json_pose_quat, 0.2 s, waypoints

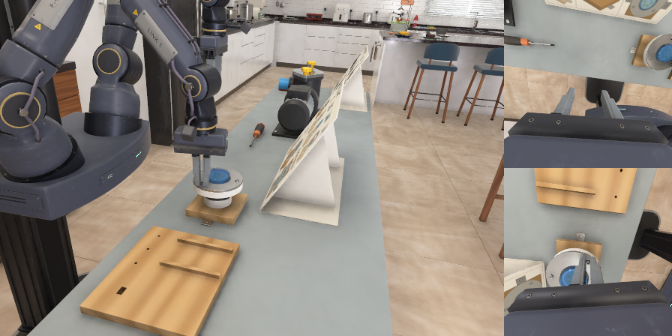R 403 -65 97, 0 0 -100, -99 -14 0, 8. L 339 237 262, 0 0 -100, 0 -100 0, 50. Base. Camera 649 -769 486, -16 89 -43, 98 20 5
{"right": {"position": [0.403, -0.065, 0.097], "rotation": [0.000, -0.756, 0.655, 0.001], "gripper": 0.008}, "left": {"position": [0.339, 0.237, 0.262], "rotation": [0.001, 1.000, -0.001, -0.001], "gripper": 0.050}, "base": [0.000, 0.000, 0.000]}

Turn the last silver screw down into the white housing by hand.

{"right": {"position": [0.402, -0.065, 0.097], "rotation": [0.000, -0.277, 0.961, 0.002], "gripper": 0.000}, "left": {"rotation": [0.000, 1.000, -0.002, -0.001]}}
